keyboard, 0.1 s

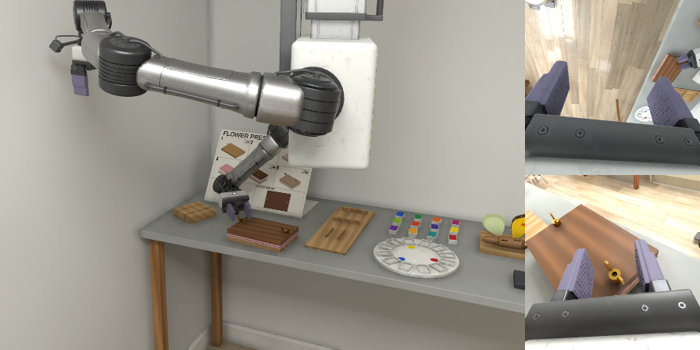R -64 698 1746, 36 25 -90, -93 0 -37, 50. L -421 213 1388, -3 100 7, 40 -5 92, 94. Base. Camera 774, 0 30 95, 100 -1 0

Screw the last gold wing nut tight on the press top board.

R> a10 r11 s9 e4 j2
